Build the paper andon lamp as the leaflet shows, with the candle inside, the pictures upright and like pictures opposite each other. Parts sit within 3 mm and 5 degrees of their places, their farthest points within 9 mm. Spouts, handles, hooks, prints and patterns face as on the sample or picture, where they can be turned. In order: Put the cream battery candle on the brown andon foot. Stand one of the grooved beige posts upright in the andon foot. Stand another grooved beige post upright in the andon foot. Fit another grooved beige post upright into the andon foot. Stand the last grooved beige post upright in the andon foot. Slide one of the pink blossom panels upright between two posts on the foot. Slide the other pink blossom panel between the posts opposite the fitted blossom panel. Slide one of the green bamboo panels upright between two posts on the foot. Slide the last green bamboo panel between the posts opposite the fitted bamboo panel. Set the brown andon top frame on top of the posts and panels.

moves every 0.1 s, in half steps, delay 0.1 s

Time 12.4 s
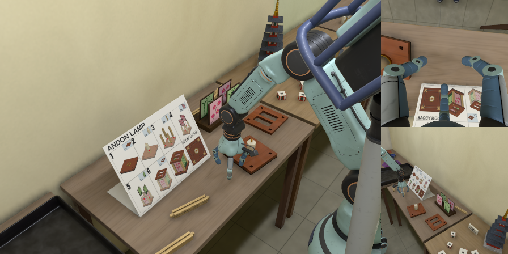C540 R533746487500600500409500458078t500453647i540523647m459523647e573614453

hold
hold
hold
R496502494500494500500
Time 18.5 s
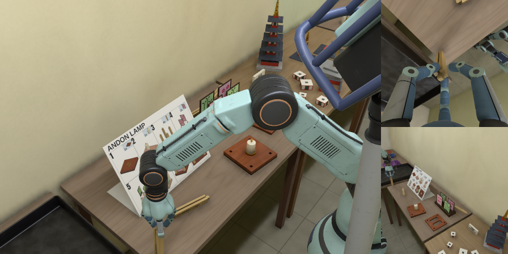C540 R475735413501600500593499464024t500481647i516509646m482511646e547625418

R485484489
R494492494
hold
hold
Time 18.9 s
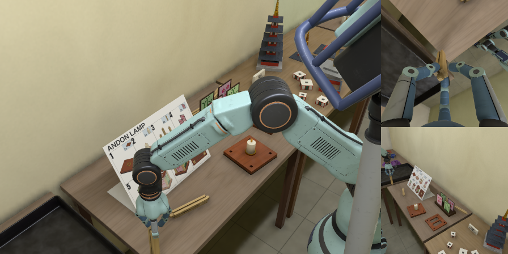C540 R473733412501600500593499464024t500481647i516509646m482511646e547625417

Rm502499500
R500498500t500502499i498499499m505498498
R500486500t500504498i496498498m507496497
R502472504500502500500t500505498i496498498m507495497
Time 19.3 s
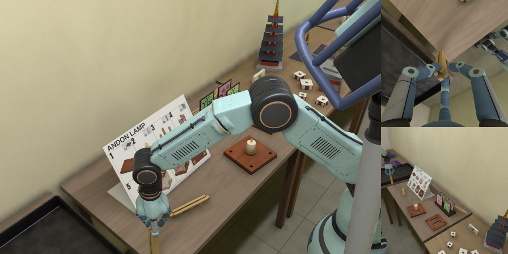C540 R473732412501600500593500464022t500481646i515508645m484512646e547624418

R517462519500512500500i496498498
R535460540498524500500i498499499
R555468564498534498500m504494498
R572484583500540498500
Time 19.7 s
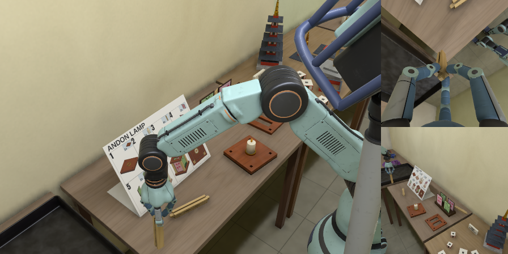C540 R480724420500600499586499449018t500481646i511506643m484512646e555617422

R578494591500540498500
R578496591500540496500
R581498593500540496500
R581500593500540498500
